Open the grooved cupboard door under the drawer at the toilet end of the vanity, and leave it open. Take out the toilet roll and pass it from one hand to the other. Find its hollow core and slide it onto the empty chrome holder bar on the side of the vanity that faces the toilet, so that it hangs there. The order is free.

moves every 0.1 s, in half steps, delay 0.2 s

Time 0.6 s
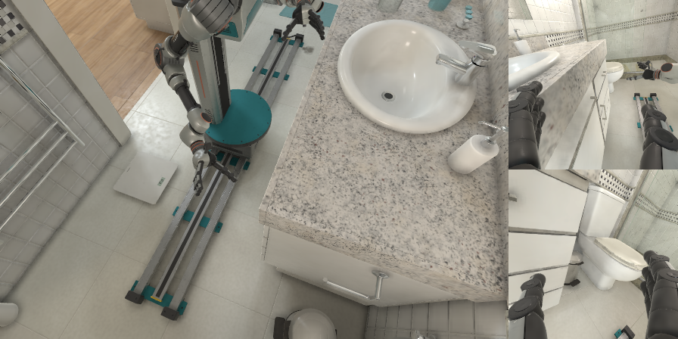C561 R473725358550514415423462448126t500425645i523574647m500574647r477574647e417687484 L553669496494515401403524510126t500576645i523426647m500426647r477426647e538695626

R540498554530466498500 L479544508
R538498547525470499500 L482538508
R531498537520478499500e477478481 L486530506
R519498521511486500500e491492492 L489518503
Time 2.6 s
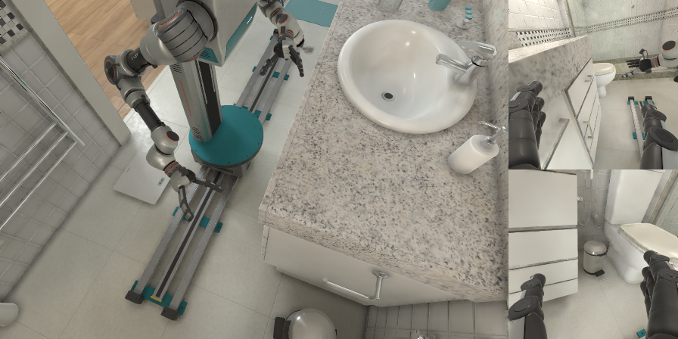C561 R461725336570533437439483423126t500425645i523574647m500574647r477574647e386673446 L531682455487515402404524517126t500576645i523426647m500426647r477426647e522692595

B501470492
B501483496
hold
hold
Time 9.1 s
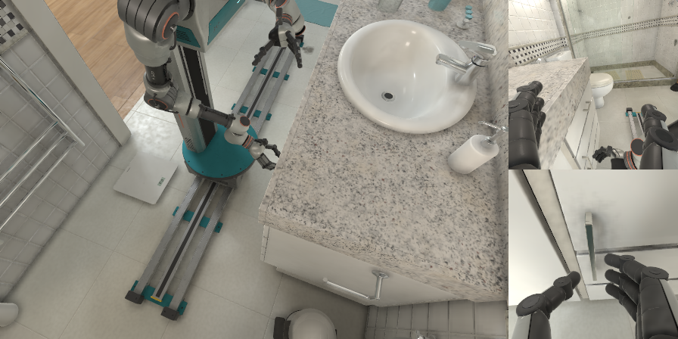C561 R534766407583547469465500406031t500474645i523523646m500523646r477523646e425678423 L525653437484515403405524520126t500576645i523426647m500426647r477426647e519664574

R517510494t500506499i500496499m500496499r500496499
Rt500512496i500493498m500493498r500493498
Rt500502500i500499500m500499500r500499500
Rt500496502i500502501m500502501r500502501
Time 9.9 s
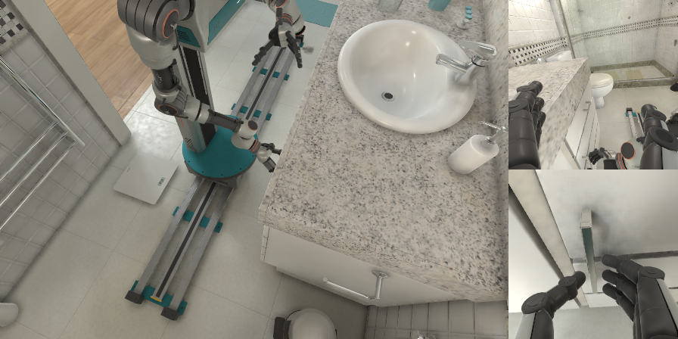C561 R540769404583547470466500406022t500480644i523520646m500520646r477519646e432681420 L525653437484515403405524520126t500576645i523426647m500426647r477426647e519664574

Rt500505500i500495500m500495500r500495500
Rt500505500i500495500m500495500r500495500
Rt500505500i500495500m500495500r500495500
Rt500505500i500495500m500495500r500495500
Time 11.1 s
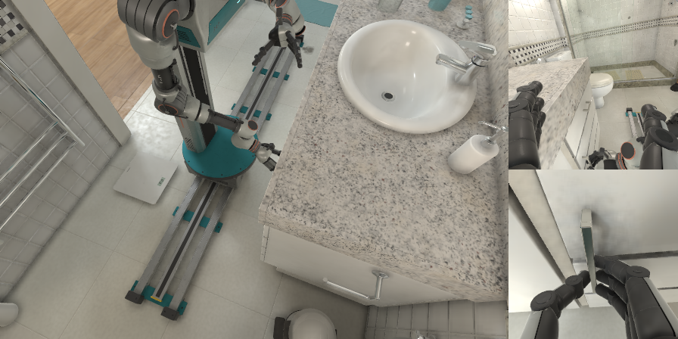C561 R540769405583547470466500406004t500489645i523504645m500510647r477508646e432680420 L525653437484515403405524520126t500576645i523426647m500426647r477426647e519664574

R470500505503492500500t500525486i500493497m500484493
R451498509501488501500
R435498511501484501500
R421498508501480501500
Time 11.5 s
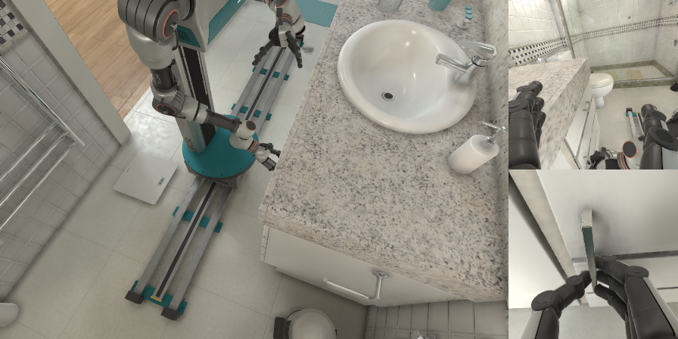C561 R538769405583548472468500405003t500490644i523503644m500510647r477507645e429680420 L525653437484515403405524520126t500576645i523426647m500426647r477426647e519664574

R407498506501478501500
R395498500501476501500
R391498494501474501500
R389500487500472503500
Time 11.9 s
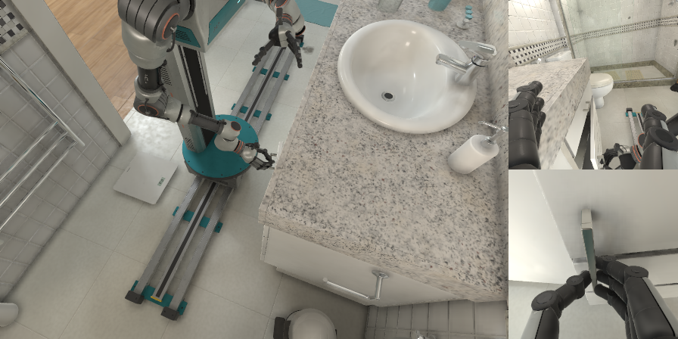C561 R521769408585550484482500402002t500490644i523502644m500510647r477507646e414677414 L525653438484515403405524520126t500576645i523426647m500426647r477426647e519664574

R392500481500472503500
R393500474500474503500
R394500467500474503500t500524486m500483492
R395500459500472503500
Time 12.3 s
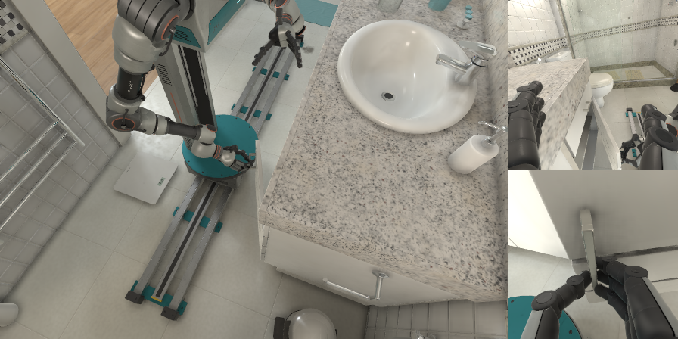C561 R501769407586552499499500400002t500490644i523502644m500510647r477507646e399670391 L525653437484515403405524520126t500576645i523426647m500426647r477426647e519664574

R397500452500472503500
R401500445502474504500
R405500441502474504500
R409500434500474503500
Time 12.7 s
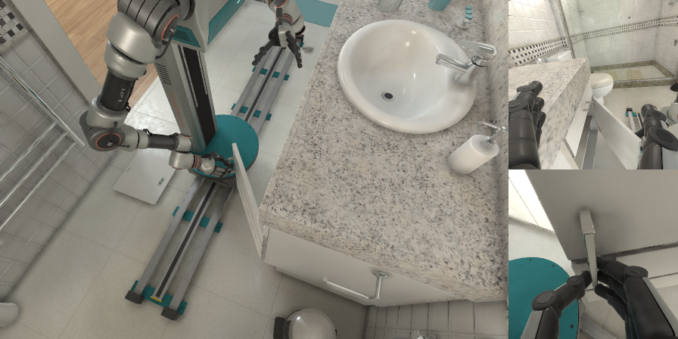C561 R475769399582554518522499402002t500491644i523502644m500511647r477508646e395661367 L525653437484515403405524520126t500576645i523426647m500426647r477426647e519664574

R413500429500474503500i500496498m500482491r500486493
R418500423500474503500
R422500416499474504500
R426500412499474504500
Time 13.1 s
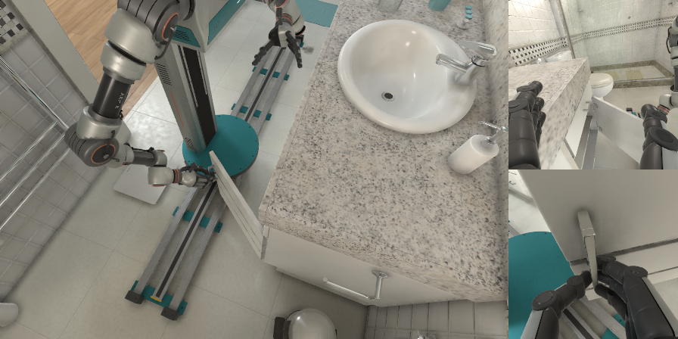C561 R455769387576556533540500409002t500491644i523501644m500511647r477508647e398653350 L525653437484515403405524520126t500576645i523426647m500426647r477426647e519664574

R433500407499474504500
R440502406499474504500
R447502404497474503500
R458502411497478503500t500523487i500498499m500481491r500485492
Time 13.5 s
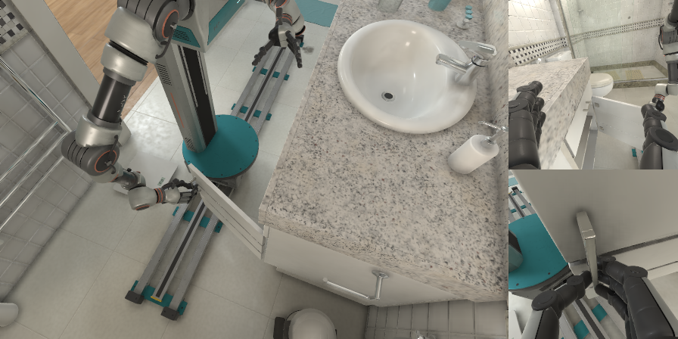C561 R438769370566558547558500419002t500491644i523501644m500511647r477508647e402650342 L525653437484515403405524520126t500576645i523426647m500426647r477426647e519664574

R468502420499482504500
R478502436499486504500
R486502451499488501500
R493502472499494501500
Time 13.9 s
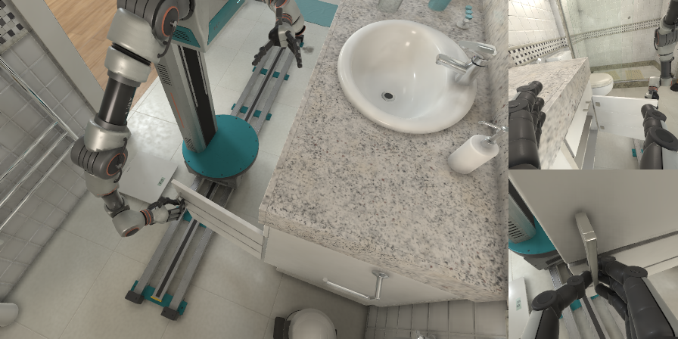C561 R427769352556560557571500430002t500491644i523501643m500511647r477509647e408653341 L525653437484515403405524520126t500576645i523426647m500426647r477426647e519664574

hold
hold
hold
R500500500500500500500
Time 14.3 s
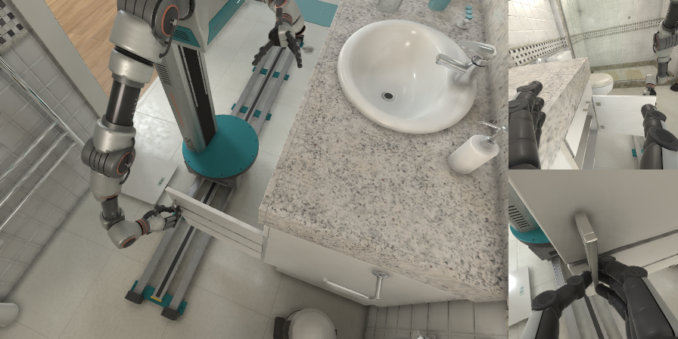C561 R425769346552561560575500434002t500491644i523501643m500511647r477509647e410657344 L525653437484515403405524520126t500576645i523426647m500426647r477426647e519664574

hold
Rt500522488i500499500m500480490r500483492
hold
Rt500520489m500481491r500485492
Rt500509496i500499500m500491497r500493497
Rt500499500i500500499m500500501r500501500
Rt500499500i500501500m500501500
Rt500498500i500502500m500501500r500502500
Rt500498500i500503500m500502499r500503500
Rt500497500i500504500m500504499r500505500
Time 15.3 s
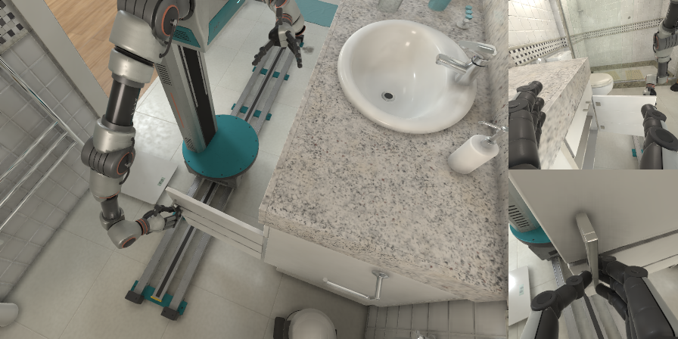C561 R425769346552561560575499434006t500489644i523502644m500513648r477509647e410656343 L525653437484515403405524520126t500576645i523426647m500426647r477426647e519664574

Rt500489500i500514501m500508499r500510500
Rt500483500i500518502m500513499r500515500
Rt500480501i500523503m500516500r500518500
Rt500484501i500520502m500514500r500515500
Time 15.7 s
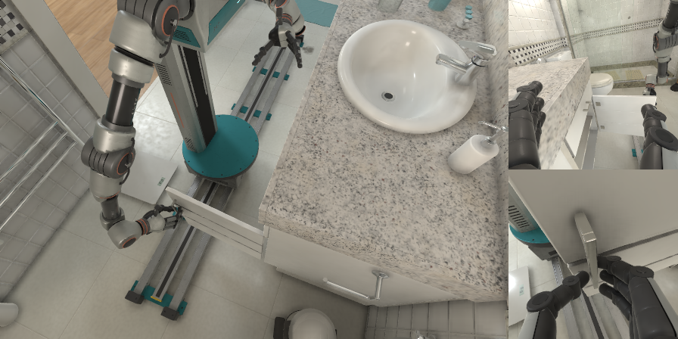C561 R425769346552561560575500434017t500484644i523510644m500518647r477516647e410656343 L525653437484515403405524520126t500576645i523426647m500426647r477426647e519664574

hold
hold
hold
hold
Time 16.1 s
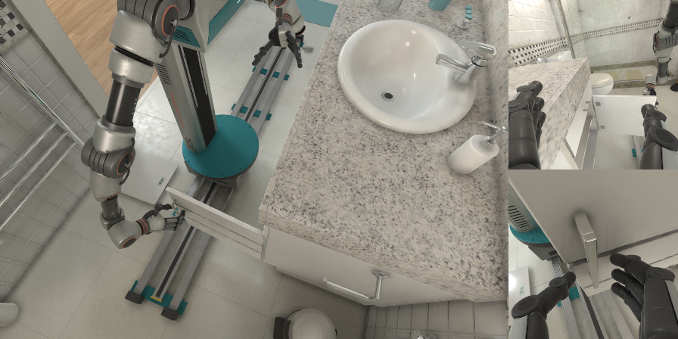C561 R425769346552561560575500434049t500466645i523532647m500533647r477532647e410656343 L525653437484515403405524520126t500576645i523426647m500426647r477426647e519664574

R491494486i500501500 L499518501501492501500
R479484470501502501500 L499544504506480503500
R470476461 L499564507509470505500
R465474459500502500500 L497576509509464508500
R466472460500504500500e496508513 L497582509509462508500
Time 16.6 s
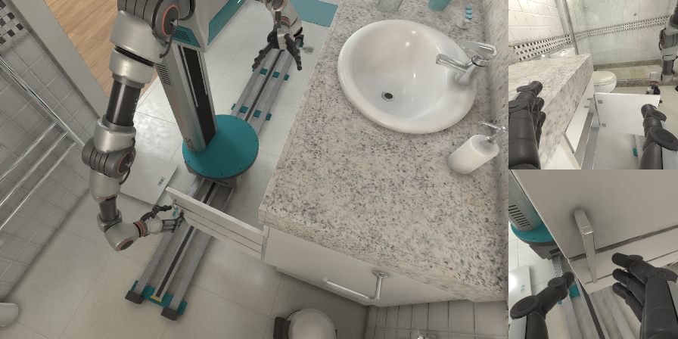C561 R423767342552561560575500434051t500465645i523533647m500534647r477533647e410657344 L525658438490517402404523513126t500576645i523426647m500426647r477426647e515664575

R485466461500510500500e489462462 L497584509509460508500
R503460459501518501500e484430435 L497586509509460508500
R517454458501524501500e482420434 L496590507509458511500
R531442455500534503500e481402430 L497604509509450514500
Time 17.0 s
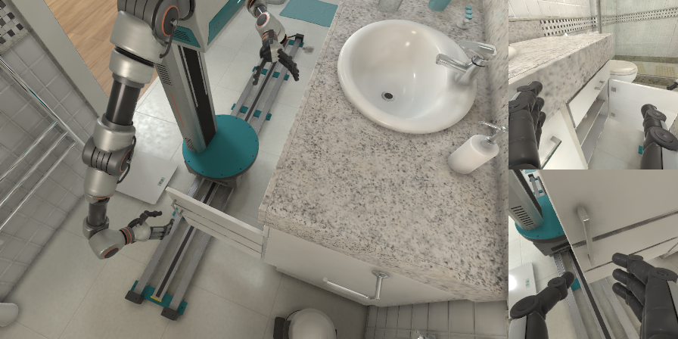C561 R416761333554561557572501431051t500465645i523533647m500534647r477533647e408656344 L525675440516523404402517487126t500576645i523426647m500426647r477426647e491665575

R542434452501540501500e484394435 L496618510510444515500
R540442461503536503500 L495624509509440517500
R530460474503526503500 L497624509506440517500
R515480487501514499500 L497618509503442517500
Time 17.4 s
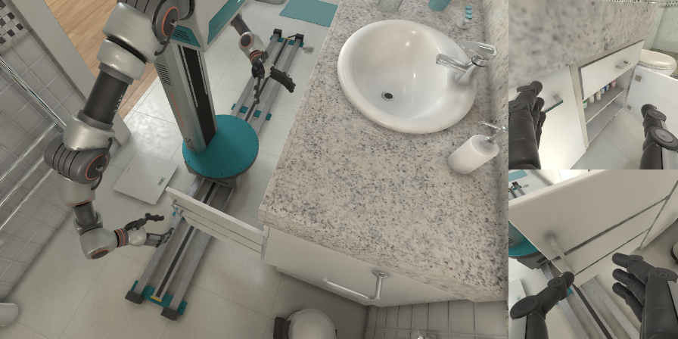C561 R423749323565562543554502416051t500465645i523533647m500534647r477533647e404635329 L525697442546531417412509454126t500576645i523426647m500426647r477426647e462663563

R503494497 L499608507503446517500
L499586504503458514500
R500500500500500500500 L499560501502470510500
L501530501500484506500
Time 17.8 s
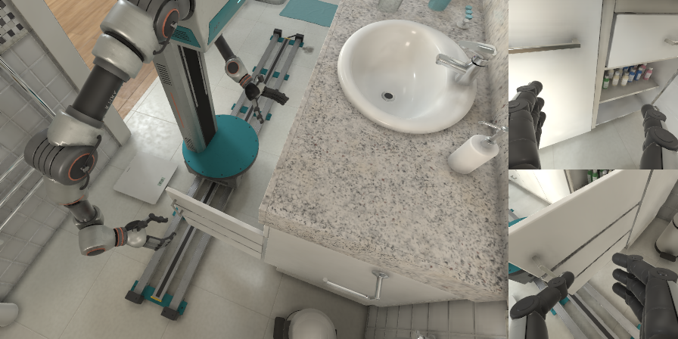C561 R427743320570562535543503410051t500465645i523533647m500534647r477533647e404628324 L526723444572540443438501422126t500576645i523426647m500426647r477426647e445663542

L501508499
hold
hold
Le504502501
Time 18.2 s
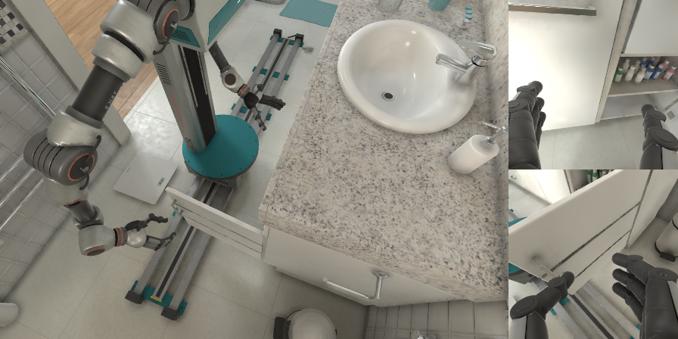C561 R427743320570562535543503410051t500465645i523533647m500534647r477533647e404627324 L526731445577543453449499414126t500576645i523426647m500426647r477426647e443664533

Le513508509
Le522512518
Le526514522
Le526514519
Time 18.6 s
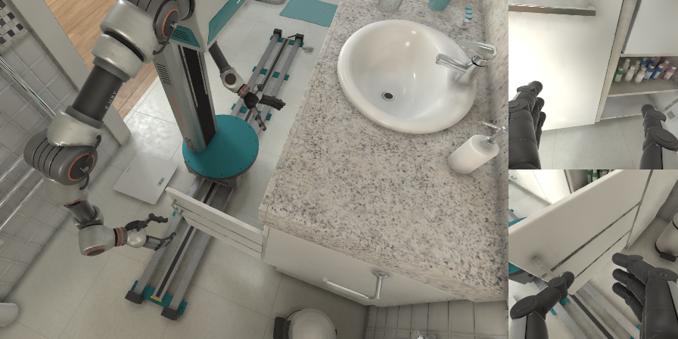C561 R427744320570562535543503410051t500465645i523533647m500534647r477533647e404628325 L526731445577544454449499414126t500576645i523426647m500426647r477426647e444664534

hold
hold
L500500500
hold
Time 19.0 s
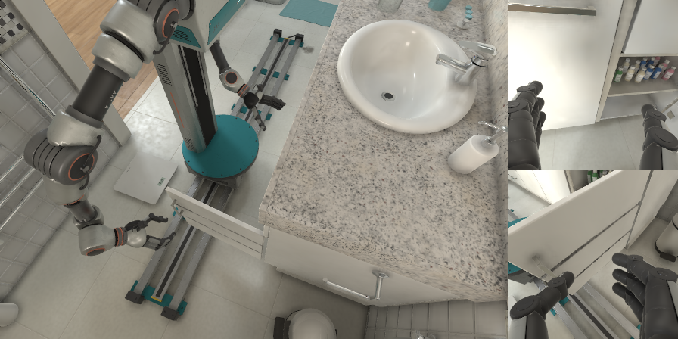C561 R427743320570562535543503410051t500465645i523533647m500534647r477533647e404628324 L526731445577544453449499414126t500576645i523426647m500426647r477426647e448666538

hold
B500498499
B500490496
B501477490
B503463483
B504452478
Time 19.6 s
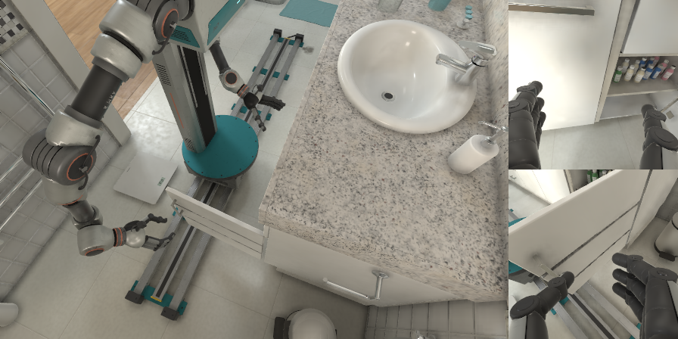C561 R426743319570562535542503409051t500465645i523533647m500534647r477533647e402628323 L525731443577544453448499414126t500576645i523426647m500426647r477426647e448666536

B505444475
B506441473
B508441473
B509446475
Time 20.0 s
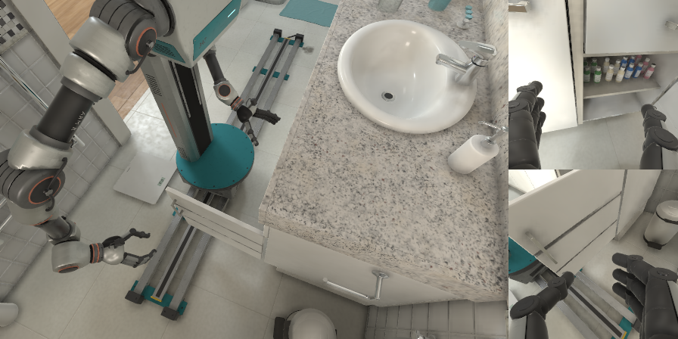C561 R410743302572562531537503407051t500465645i523533647m500534647r477533647e387627309 L517731420574544448443499418126t500576645i523426647m500426647r477426647e446666518

B508453479
B506464484
B504478489
B502492495
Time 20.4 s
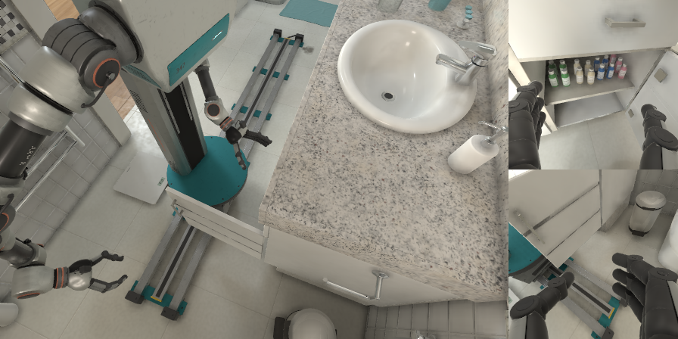C561 R391744283574562525530504405051t500465645i523533647m500534647r477533647e369628291 L507731392570544443437499422126t500576645i523426647m500426647r477426647e443666496

L503500503500500500500
hold
hold
L499500499
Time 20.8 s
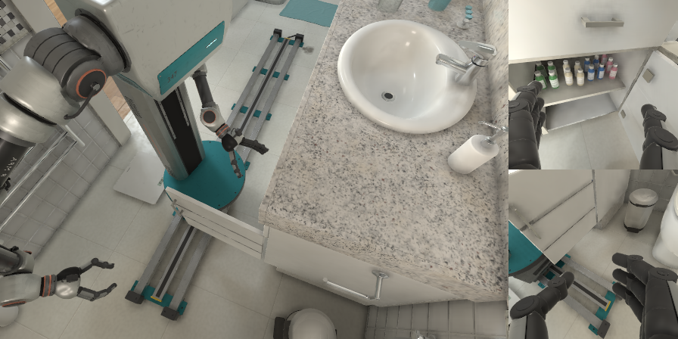C561 R386744278575562524528503404051t500465645i523533647m500534647r477533647e364628287 L504731386569544442436499423126t500576645i523426647m500426647r477426647e442666490

hold
hold
hold
hold
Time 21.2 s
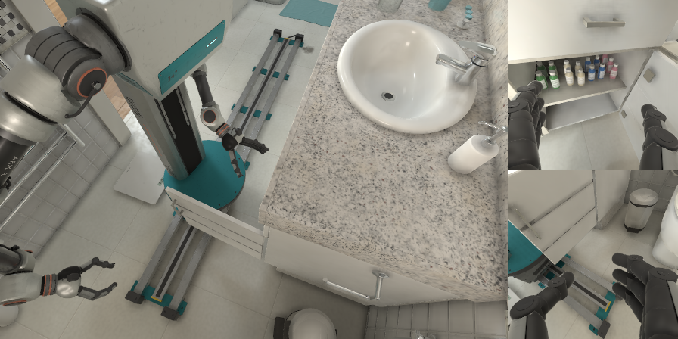C561 R387744279575562524528503404051t500465645i523533647m500534647r477533647e364628287 L504731386569544442436500423126t500576645i523426647m500426647r477426647e442666490

hold
R500504500 L500504500
R500512500e500512500 L500512500e500512500
R500520500e499520499 L500520500e497522500
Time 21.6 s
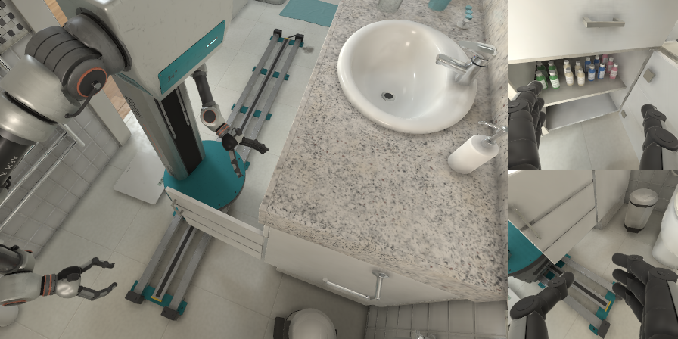C561 R387744278575562524528503404051t500465645i523533647m500534647r477533647e364628287 L504731386569544442436500423126t500576645i523426647m500426647r477426647e442666490

R500528500e500526497 L500526500e497528500
R500534500e501534499 L500534500e500534500
R500542500e500542503 L500542500e503540500
R500548500e500550506 L500548500e506544500
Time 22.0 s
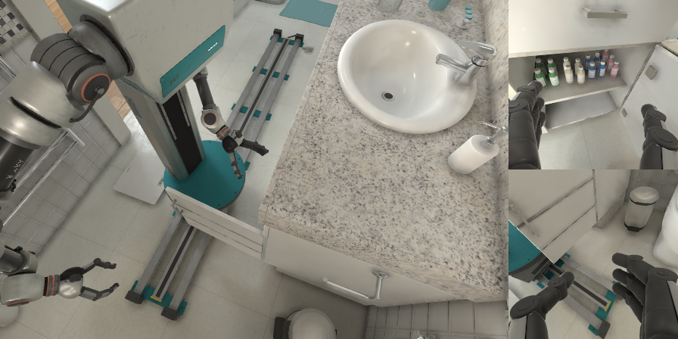C561 R386748278575562524528503404051t500465645i523533647m500534647r477533647e364632287 L504735386569544442436499423126t500576645i523426647m500426647r477426647e442671490

R500548500e500550506 L500548500e506544500
R500546500e500546503 L500546500e504544498
R500542500e500542500 L500542500e500542500
R500540500e501540499 L500540500e497540500
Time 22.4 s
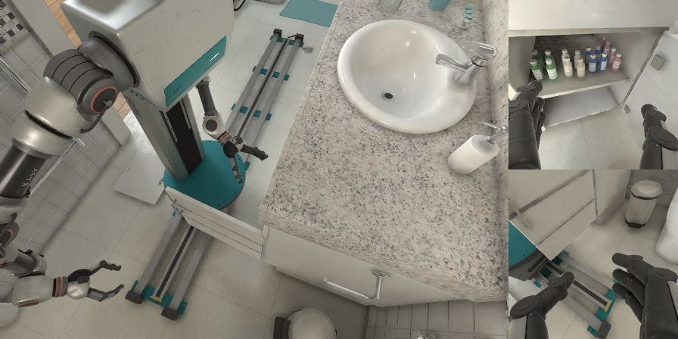C561 R387758279575562524528503404051t500465645i523533647m500534647r477533647e364642288 L504745386569544442436499423126t500576645i523426647m500426647r477426647e444680490

R500540500e500540500 L500540500e500540500
R500538500e500538500 L500540500e500540500
R500540500e500540500 L500540500e500540500
R500540500e500540500 L500540500e499540501
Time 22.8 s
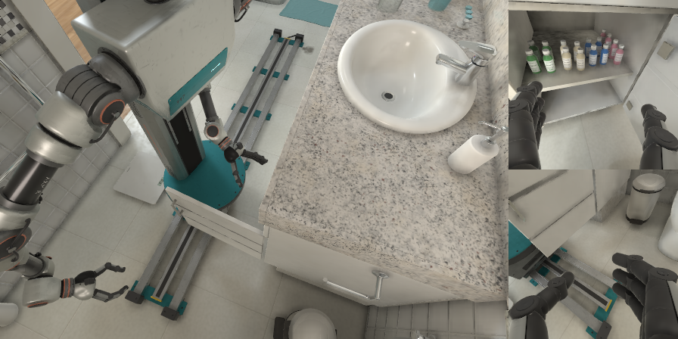C561 R387767278575562524528503404051t500465645i523533647m500534647r477533647e364651288 L504755386569544442436499423126t500576645i523426647m500426647r477426647e444689490

R500542500e500542500 L500542500e500542500
R500540500e501540499 L500540500e499540501
R500538500e500538497 L500538500e497540500
R500540500e500540500 L499542501e500540500
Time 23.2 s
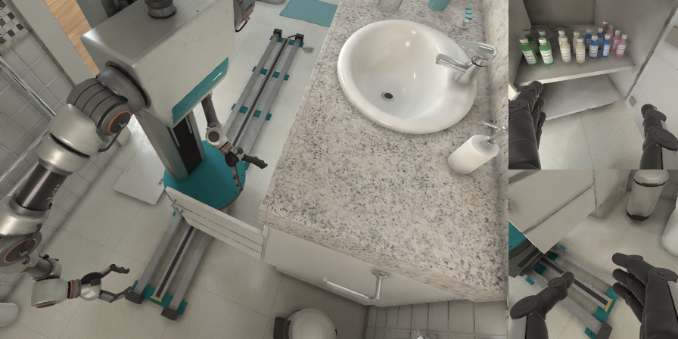C561 R387776279575562524528503404051t500465645i523533647m500534647r477533647e364660288 L504764386569544442436499423126t500576645i523426647m500426647r477426647e444698490

R500542500e499542501 L500542500e500540500
R500540500e500540500 L500538500e500540500
R500538500e500538497 L500538500e497540500
R500540500e500540500 L500540500e500540500
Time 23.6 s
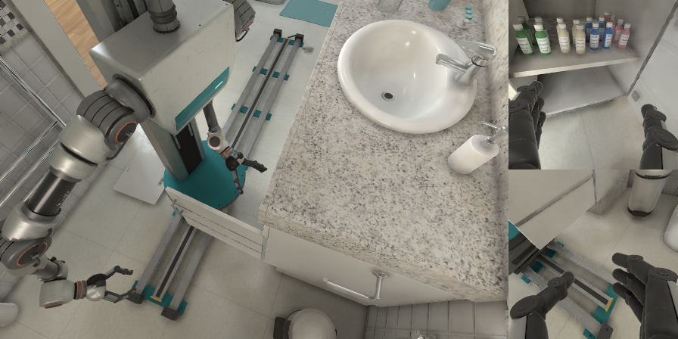C561 R387784279575562524528503404051t500465645i523533647m500534647r477533647e364669288 L504772386569544442436499423126t500576645i523426647m500426647r477426647e444707490

R500540500e500540500 L500540500e500540500
R500540500e500540500 L500540500e500540500
R500542500e500542500 L500542500e500542500
R500542500e500542500 L500542500e500542500
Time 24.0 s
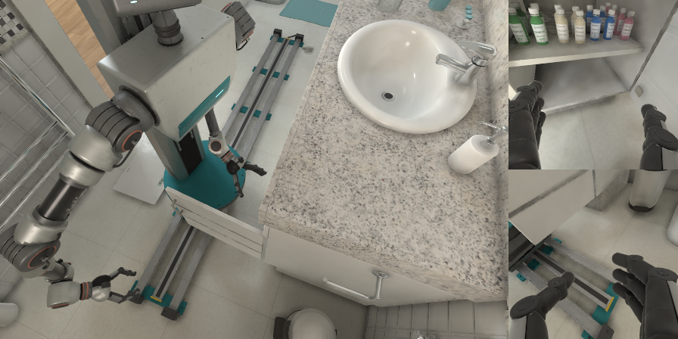C561 R387794279575562524528503404051t500465645i523533647m500534647r477533647e364678288 L504781386569544442436499423126t500576645i523426647m500426647r477426647e444716490

R500540500e499540499 L500540500e499540501
R499540499e500540500 L500540500e500540500
R500540500e500542500 L500542500e500540500
R500540500e500540500 L500540500e500540500
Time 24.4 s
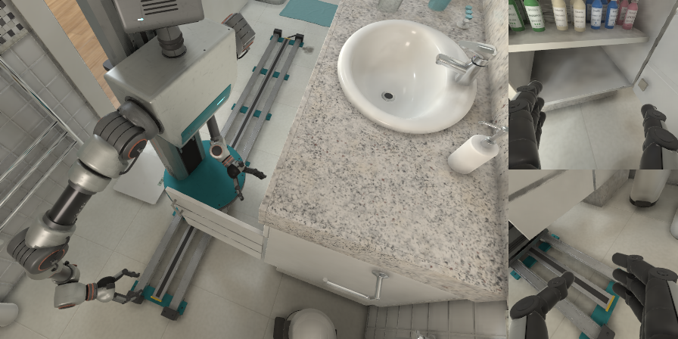C561 R387803279575562524528503404051t500465645i523533647m500534647r477533647e364687288 L504790386569544442436500424126t500576645i523426647m500426647r477426647e444725490

R500540500e499538499 L500538500e497540500
R500540500e499540499 L500540500e497542500
R500538500e500538497 L500540500e497542500
R500534500e500532494 L500534500e494538500
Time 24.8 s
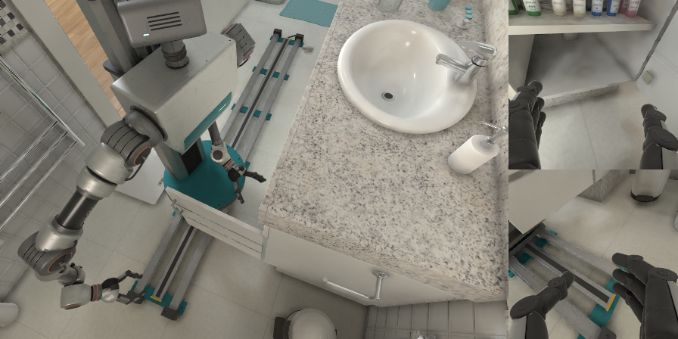C561 R387811278575562524528503404051t500465645i523533647m500534647r477533647e364696288 L504799386569544442436499423126t500576645i523426647m500426647r477426647e444733490

R500526500e500524494 L500526500e493530502
R500518500e500516497 L500516500e497520500
R500508500 L500508500e500508500
hold
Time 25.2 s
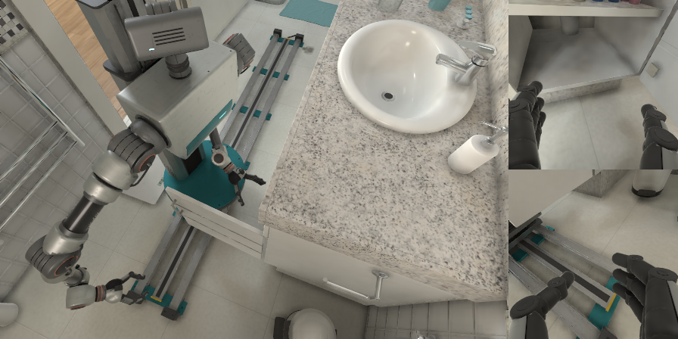C561 R387819279575562524528503404051t500465645i523533647m500534647r477533647e364703287 L504806386569544442436500423126t500576645i523426647m500426647r477426647e442742490

hold
R500502500
hold
hold
L507494496497498497500
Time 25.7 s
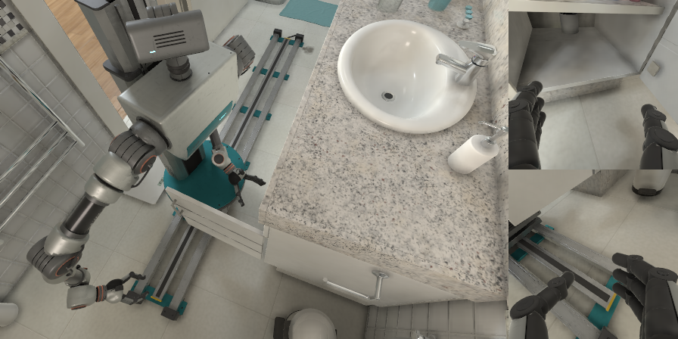C561 R386820278575562524528503404051t500465645i523533647m500534647r477533647e364704287 L504807386569544442436499423126t500576645i523426647m500426647r477426647e442743490

L518484490496494493500
L529472484493490490500
L535464481490488488500
L533466479491490486500
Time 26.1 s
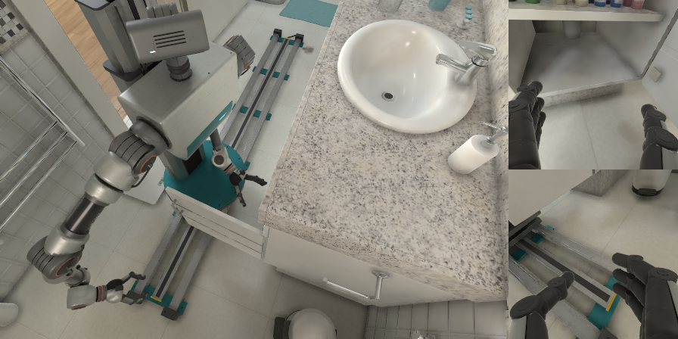C561 R387820278575562524528503404051t500465645i523533647m500534647r477533647e364704287 L507805385572540443438500422126t500576645i523426647m500426647r477426647e443743489

L529472484494492489500
L518482490496494493500
L508492497
hold
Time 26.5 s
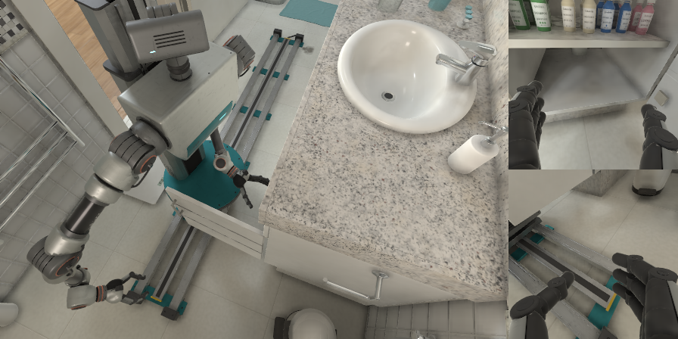C561 R386820278575562524528503404051t500465645i523533647m500534647r477533647e364704287 L513798381579530446444500417126t500576645i523426647m500426647r477426647e445746485

hold
R503498500 L500500500
R511482502500498500500 L502494507497502503500
R523460505500496500500 L505486515495504506500
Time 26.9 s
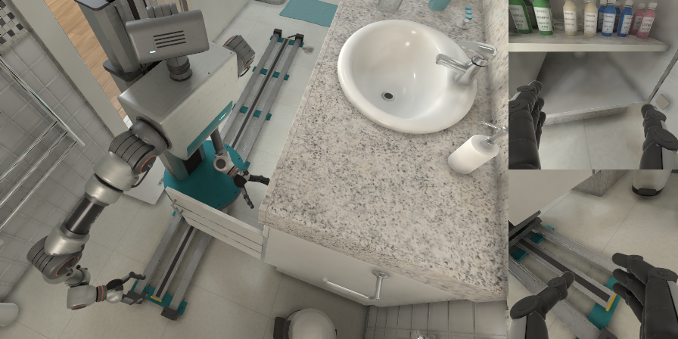C561 R387820279575562524528503404051t500465645i523533647m500534647r477533647e364704287 L514797381579530447444500417126t500576645i523426647m500426647r477426647e445746484

R537438507501494501500 L506480525493506507500
R550422508501494501500 L508472529490506507500
R557408510503492500500 L511466535488508510500
R560402512503490500500 L511462541486510515500
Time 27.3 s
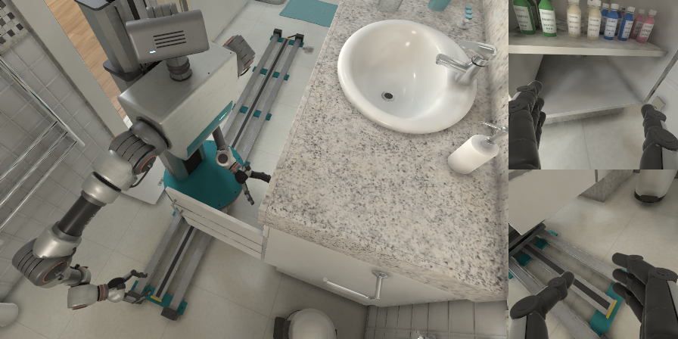C561 R393810280573563526531504405051t500465645i523533647m500534647r477533647e365693282 L515794385576531443442494419126t500576645i523426647m500426647r477426647e445745489

R561402511503490500500 L511458546486512517500
R561402511503492500500 L514456549486512517500
R561400511503490500500 L514454549486512517500
R561400511503490500500 L514454549486510517500
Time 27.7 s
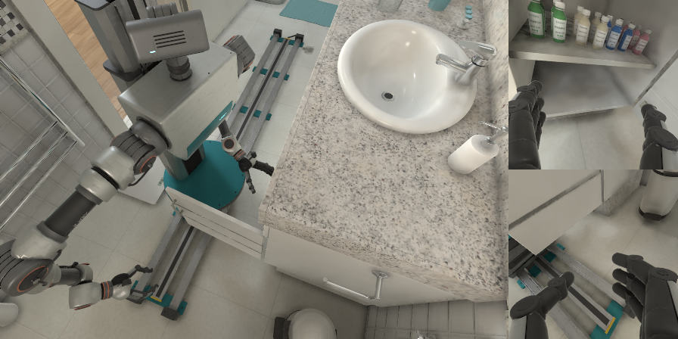C561 R406789282571563531536505407051t500465645i523533647m500534647r477533647e369670274 L517785394567533434437479425126t500576645i523426647m500426647r477426647e448740503

R561402511503492500500 L514454549489510517500
R561402511503492500500 L514454549489510517500
R560402512503490500500 L516452548488510519500
R561402514503490500500 L516454548489510520500e496458540
